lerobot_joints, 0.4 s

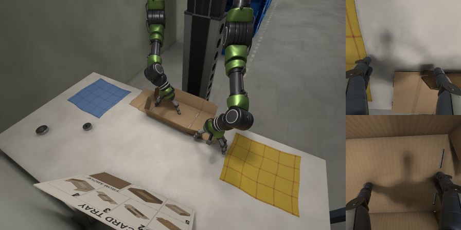R joints -33 11 63 41 -59 100, 435 78 16, 1 0 -100, 9 -100 0, 126, tips 0 -75 145, 12 75 146, -12 75 146. L joints 28 26 44 36 -89 58, 529 387 34, 0 0 -100, 5 -100 0, 126, tips 0 75 145, 12 -74 147, -12 -74 147. Torso joints 792. Base. Camera 947 469 693, -54 -37 -76, -55 83 -2
{"right_j1.pos": -32.6, "right_j2.pos": 10.7, "right_j3.pos": 62.8, "right_j4.pos": 41.1, "right_j5.pos": -59.4, "right_j6.pos": 100.2, "right_grip.pos": 100, "right_thumb_x.pos": 0.0, "right_thumb_y.pos": -75.5, "right_thumb_z.pos": 145.3, "right_index_x.pos": 11.5, "right_index_y.pos": 74.9, "right_index_z.pos": 146.2, "right_middle_x.pos": -11.5, "right_middle_y.pos": 75.2, "right_middle_z.pos": 146.0, "left_j1.pos": 28.1, "left_j2.pos": 25.7, "left_j3.pos": 43.8, "left_j4.pos": 35.8, "left_j5.pos": -89.4, "left_j6.pos": 57.5, "left_grip.pos": 100, "left_thumb_x.pos": 0.0, "left_thumb_y.pos": 75.2, "left_thumb_z.pos": 145.4, "left_index_x.pos": 11.5, "left_index_y.pos": -74.1, "left_index_z.pos": 146.6, "left_middle_x.pos": -11.5, "left_middle_y.pos": -74.0, "left_middle_z.pos": 146.8, "t1.pos": 791.8, "forward.pos": 0.0, "left.pos": 0.0, "turn_left.pos": 0.0}

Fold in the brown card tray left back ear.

{"right_j1.pos": -32.5, "right_j2.pos": 11.2, "right_j3.pos": 60.9, "right_j4.pos": 41.5, "right_j5.pos": -58.6, "right_j6.pos": 99.3, "right_grip.pos": 94, "right_thumb_x.pos": 0.0, "right_thumb_y.pos": -68.8, "right_thumb_z.pos": 147.4, "right_index_x.pos": 11.5, "right_index_y.pos": 65.9, "right_index_z.pos": 149.3, "right_middle_x.pos": -11.5, "right_middle_y.pos": 65.2, "right_middle_z.pos": 150.0, "left_j1.pos": 29.3, "left_j2.pos": 19.0, "left_j3.pos": 55.9, "left_j4.pos": 35.5, "left_j5.pos": -94.5, "left_j6.pos": 59.8, "left_grip.pos": 100, "left_thumb_x.pos": 0.0, "left_thumb_y.pos": 75.2, "left_thumb_z.pos": 145.4, "left_index_x.pos": 11.5, "left_index_y.pos": -74.2, "left_index_z.pos": 146.8, "left_middle_x.pos": -11.5, "left_middle_y.pos": -73.4, "left_middle_z.pos": 146.8, "t1.pos": 791.1, "forward.pos": 0.1, "left.pos": 0.0, "turn_left.pos": 0.0}
